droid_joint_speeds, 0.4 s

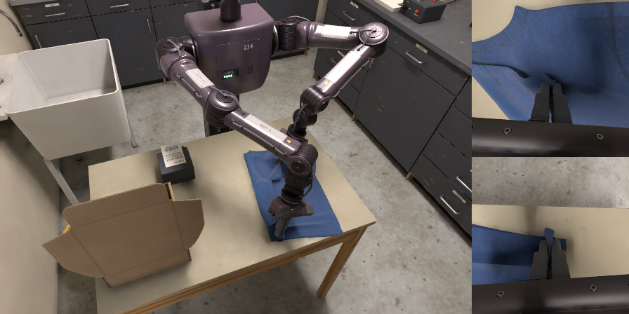R joints 83 -13 -103 27 -78 -21 125, 656 -47 830, 31 -34 -89, 5 -92 38, 3. L joints 105 46 -126 124 -45 1 -57, 372 95 834, 0 -33 -94, 64 72 -25, 3. Torso joints 683. Base. Camera 1087 -356 1759, -63 23 -74, 34 94 0

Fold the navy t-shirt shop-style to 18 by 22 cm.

[0.00, -0.01, 0.00, -0.01, 0.00, 0.00, 0.00, 0.76, 0.00, 0.01, 0.00, 0.01, 0.00, 0.00, 0.00, 0.73, 0.000, 0.000, 0.000, 0.000]
